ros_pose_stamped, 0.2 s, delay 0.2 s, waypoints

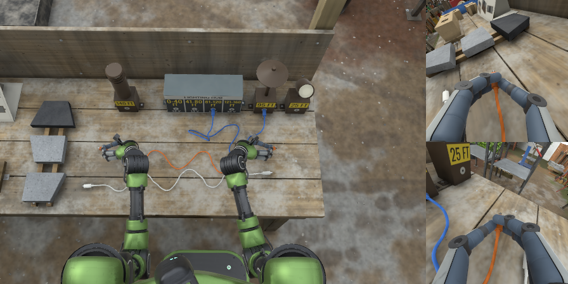R 586 -271 62, 24 -83 -50, -84 -44 32, 0, tips 0 -9 145, 12 1 144, -12 15 148. L 581 386 62, 23 83 -50, 84 -43 -33, 1, tips 0 10 144, 12 -1 144, -12 -14 147. Base. Camera 64 -35 1485, 36 -1 -93, 0 -100 1
right_pose: {position: {x: 0.5865, y: -0.2712, z: 0.0620}, orientation: {x: 0.779, y: -0.377, z: 0.336, w: 0.371}}
right_gripper: {position: 0.0002}
right_thumb: {thumb_x: 0.0000, thumb_y: -0.0093, thumb_z: 0.1448}
right_index: {index_x: 0.0115, index_y: 0.0015, index_z: 0.1437}
right_middle: {middle_x: -0.0115, middle_y: 0.0145, middle_z: 0.1476}
left_pose: {position: {x: 0.5812, y: 0.3863, z: 0.0618}, orientation: {x: -0.778, y: -0.380, z: -0.331, w: 0.374}}
left_gripper: {position: 0.0006}
left_thumb: {thumb_x: 0.0000, thumb_y: 0.0099, thumb_z: 0.1442}
left_index: {index_x: 0.0115, index_y: -0.0012, index_z: 0.1439}
left_middle: {middle_x: -0.0115, middle_y: -0.0144, middle_z: 0.1466}
base: {forward: 0.0000, left: 0.0000, turn_left: 0.000}

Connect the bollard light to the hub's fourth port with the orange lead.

right_pose: {position: {x: 0.6095, y: -0.2107, z: 0.0664}, orientation: {x: 0.845, y: -0.190, z: 0.411, w: 0.285}}
right_gripper: {position: 0.0000}
right_thumb: {thumb_x: 0.0000, thumb_y: 0.0005, thumb_z: 0.1410}
right_index: {index_x: 0.0115, index_y: -0.0004, index_z: 0.1427}
right_middle: {middle_x: -0.0115, middle_y: -0.0007, middle_z: 0.1415}
left_pose: {position: {x: 0.6087, y: 0.3595, z: 0.0666}, orientation: {x: -0.845, y: -0.191, z: -0.410, w: 0.286}}
left_gripper: {position: 0.0003}
left_thumb: {thumb_x: 0.0000, thumb_y: 0.0046, thumb_z: 0.1420}
left_index: {index_x: 0.0115, index_y: -0.0014, index_z: 0.1441}
left_middle: {middle_x: -0.0115, middle_y: -0.0041, middle_z: 0.1426}
base: {forward: -0.0003, left: -0.0007, turn_left: 0.000}
